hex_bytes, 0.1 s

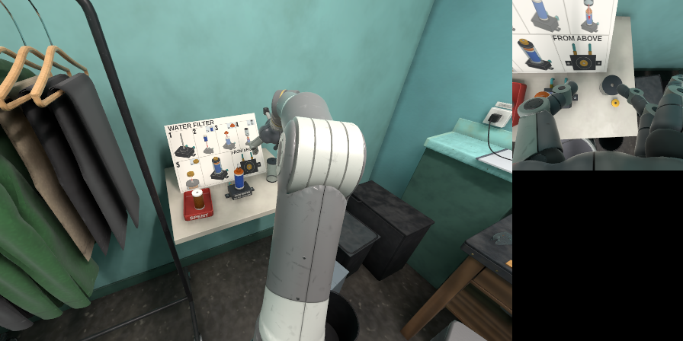R 44 414 793, -18 82 54, 94 -2 35, 71, tips 0 -48 176, 30 122 159, 0 46 178, -30 125 157. Base. Head -41 34. Camera 601, 0 55 83, 100 0 0

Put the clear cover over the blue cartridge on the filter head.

7BF88288280287781288E800800800800800800800800800800800800800800800800800
